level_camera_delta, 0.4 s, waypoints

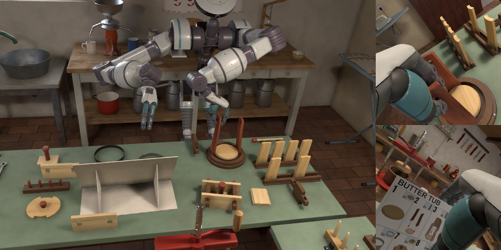R -134 808 1273, -6 91 -40, 1 -40 -92, 119, tips 21 -14 152, 30 130 154, 6 130 155. L 202 890 1449, 3 100 0, -98 3 -19, 8, tips 21 -43 153, 33 -71 155, 9 -71 154. Base. Camera 1121, 3 54 84, 100 -5 0

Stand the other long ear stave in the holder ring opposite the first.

R500500500t500500500m500500500 L504510499501500497492t503478493i498512496m499511495 B500500500
